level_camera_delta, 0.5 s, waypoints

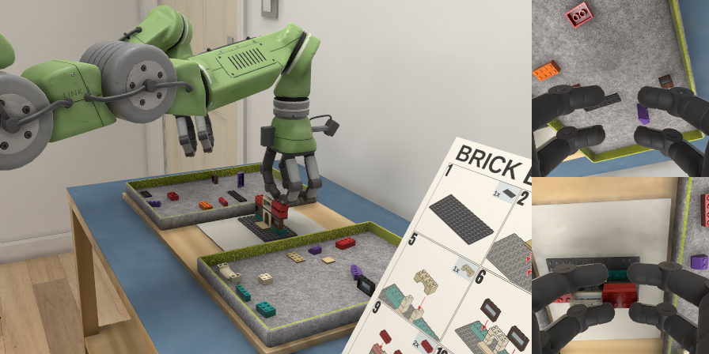R 44 350 957, 0 100 0, 45 0 -89, 14, tips 18 -16 131, 18 13 130, -18 14 130, -18 -13 131. L -126 324 1162, 24 97 0, -3 1 100, 24, tips 19 20 131, 18 -20 130, -18 -20 130, -18 20 130. Base. Camera 425, 0 31 95, 100 -1 0

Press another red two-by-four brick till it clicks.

R500508500500500500487t500508500i500492500m500492500r500508500 L501500500500500500499t500499500i500500500m500501500r500500500 B499500500
